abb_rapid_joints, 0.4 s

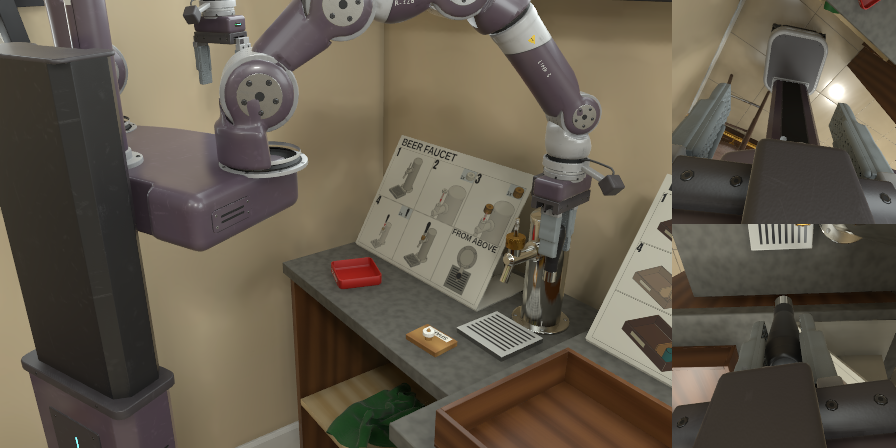R joints 49 46 25 70 -1 40 -122, 371 -544 232, -1 1 -100, 96 -27 -1, 30. L joints -14 -2 4 127 0 50 14, 321 120 461, 0 0 -100, 0 -100 0, 94. Torso joints 891. Base. Camera -603 -763 674, 76 51 -39, 55 -83 -2
T_ROB_R: MoveAbsJ [48.5,45.6,25.2,70.0,-0.5,39.8,-122.2], vmax, fine, tool0;
T_ROB_R: g_MoveTo 29.8;
T_ROB_L: MoveAbsJ [-14.4,-1.9,4.3,127.0,0.0,50.4,14.4], vmax, fine, tool0;
T_ROB_L: g_MoveTo 94.0;
Set_torso [890.6];
Set_base [0.0,0.0,0.0];

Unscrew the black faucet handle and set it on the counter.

T_ROB_R: MoveAbsJ [48.7,59.3,26.4,62.0,-0.3,32.4,-113.2], vmax, fine, tool0;
T_ROB_R: g_MoveTo 0.0;
T_ROB_L: MoveAbsJ [-14.5,-1.9,4.3,127.0,-0.1,50.4,14.5], vmax, fine, tool0;
